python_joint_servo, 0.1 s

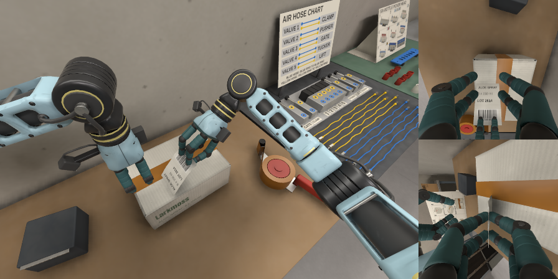R joints 54 12 -46 83 94 -97 115, 421 58 190, -43 61 -67, 38 -55 -75, 0, tips 18 -4 130, 19 6 130, -19 5 130, -19 -5 130. L joints 85 55 -72 131 -83 102 111, 349 164 220, 0 0 -100, 82 57 0, 35, tips 18 26 131, 19 -26 131, -19 -26 131, -19 26 131. Torso joints 751. Base. Head 0 49. Camera 132 1 588, 66 0 -75, 0 -100 0
right.servo_j([0.945, 0.213, -0.806, 1.445, 1.641, -1.687, 2.010])
right.gripper.move(0.000)
right.move_thumb(0.018, -0.004, 0.130)
right.move_index(0.019, 0.006, 0.130)
right.move_middle(-0.019, 0.005, 0.130)
right.move_ring(-0.019, -0.005, 0.130)
left.servo_j([1.487, 0.958, -1.258, 2.289, -1.447, 1.788, 1.938])
left.gripper.move(0.035)
left.move_thumb(0.018, 0.026, 0.131)
left.move_index(0.019, -0.026, 0.131)
left.move_middle(-0.019, -0.026, 0.131)
left.move_ring(-0.019, 0.026, 0.131)
torso.move(0.751)
base.move(0.000, 0.000, 0.000)
head.move(0.000, 0.850)

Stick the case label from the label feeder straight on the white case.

right.servo_j([0.909, 0.235, -0.815, 1.412, 1.622, -1.673, 1.934])
right.move_thumb(0.018, 0.014, 0.120)
right.move_index(0.019, -0.023, 0.109)
right.move_middle(-0.019, -0.024, 0.109)
right.move_ring(-0.019, 0.021, 0.112)
left.servo_j([1.441, 0.867, -1.320, 2.225, -1.550, 1.741, 1.952])
head.move(-0.001, 0.850)
